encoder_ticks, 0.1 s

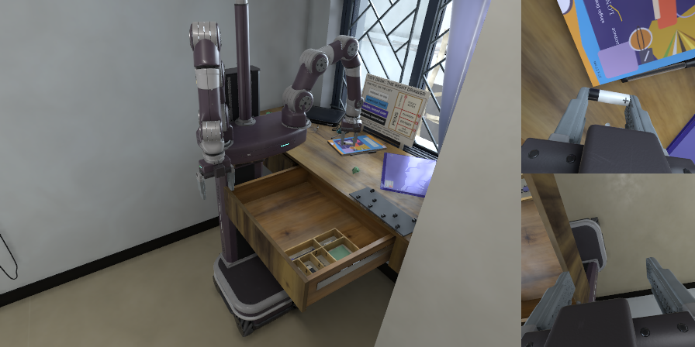R joints 24 -4 30 135 0 18 -24, 255 -276 1066, 1 -1 -100, 0 -100 1, 94. L joints 89 26 37 101 -2 16 51, 63 525 958, -1 0 -100, 68 74 -1, 48. Torso joints 824. Base. Camera 1100 -587 1696, -73 42 -54, 50 87 -1
2322,2004,2388,3583,2044,2257,1777,94,3061,2343,2468,3200,2022,2228,2623,48,824,0,0,2048

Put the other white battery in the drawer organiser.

2323,2005,2388,3583,2047,2258,1773,94,2937,2301,2497,3264,2037,2180,2581,38,824,0,0,2048
